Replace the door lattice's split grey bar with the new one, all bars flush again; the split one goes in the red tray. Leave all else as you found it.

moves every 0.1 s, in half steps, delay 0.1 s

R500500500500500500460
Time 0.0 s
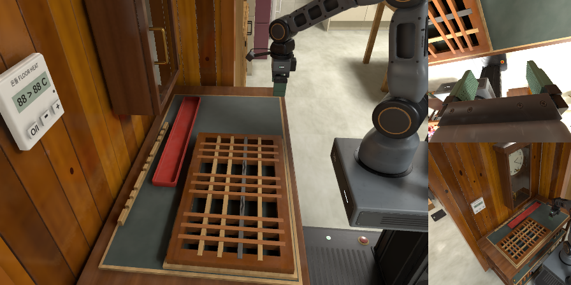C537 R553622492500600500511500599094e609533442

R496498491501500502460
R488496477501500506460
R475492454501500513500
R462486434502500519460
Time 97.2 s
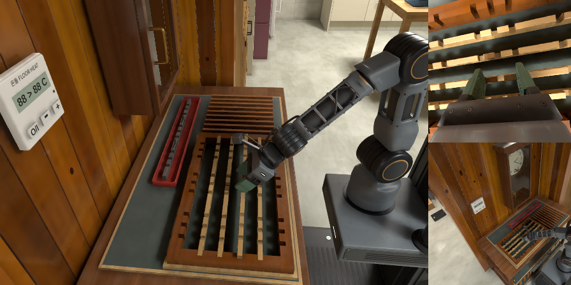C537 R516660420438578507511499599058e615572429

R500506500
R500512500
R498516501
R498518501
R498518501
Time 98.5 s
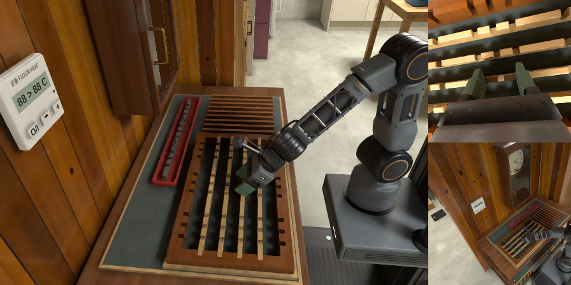C537 R516663420437578507511499599058e613572428

hold
hold
hold
hold
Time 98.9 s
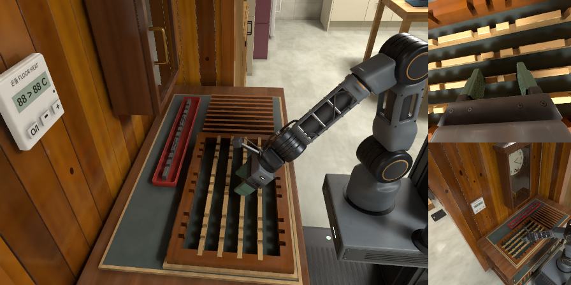C537 R516663420438578507511499599062e613572428

R500484500
R502468505
R503460531499500498500
R501464561499500494462
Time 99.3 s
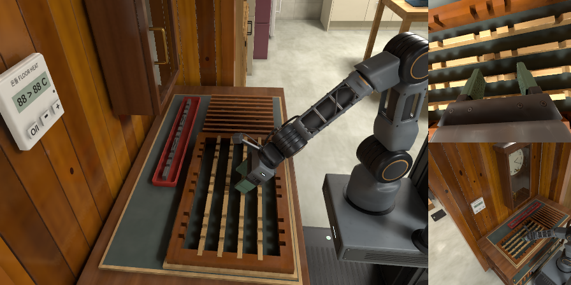C537 R516659421438578507511499599062e615572429

R499476583499500492500
R502490595500500491500
R502496604500500491500
R503500606500500489500
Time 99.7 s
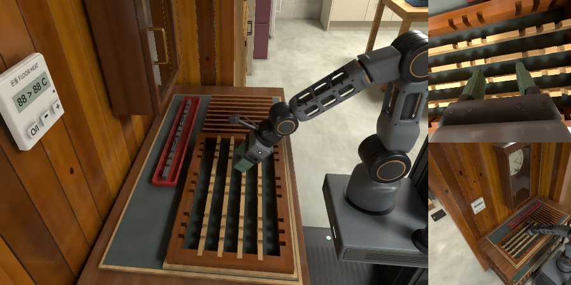C537 R517655439442581507511500599055e619571430

R502502604500500489500
R502502604500500489500
R503500606500500489500
R504502603500500491500
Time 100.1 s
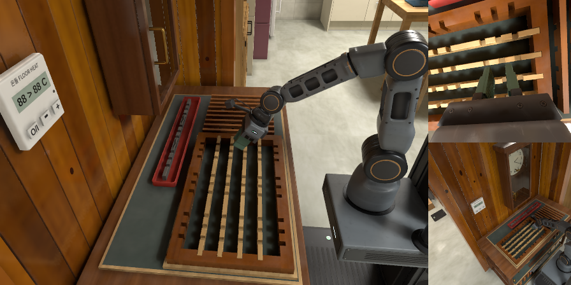C537 R517655461449586506511500599024e614572433

R502504604500500491500
R501506602500500489500
R502510595500500489500
R504516583500500491500
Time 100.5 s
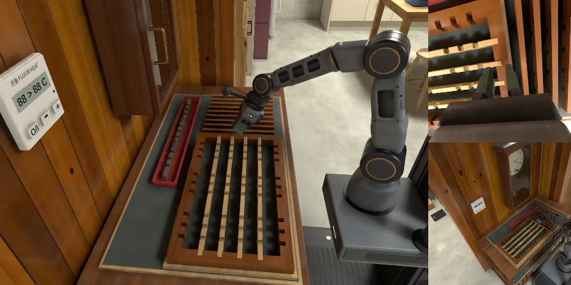C537 R518655483455589505510500599024e607574439

R502522558
R499524533501500497500
R500516511
R501506502
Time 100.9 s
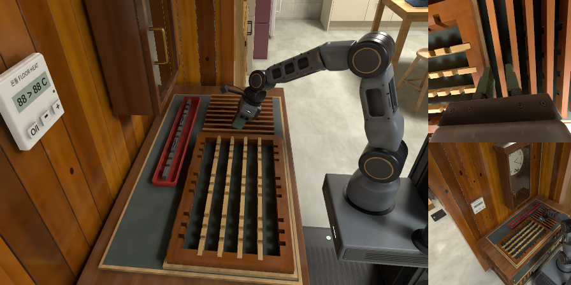C537 R518660494458591504510500599024e601576446

hold
hold
R500510500
R500522500
R500528500
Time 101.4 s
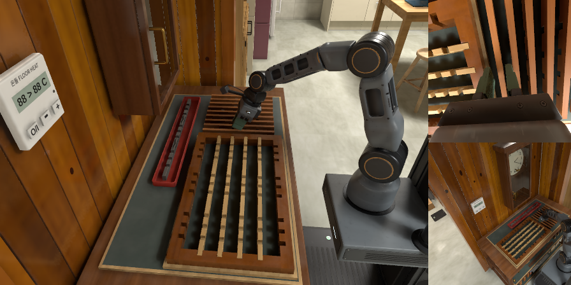C537 R518661494458591505510499599024e600577447

R500526500502502499500
R500518500
hold
hold
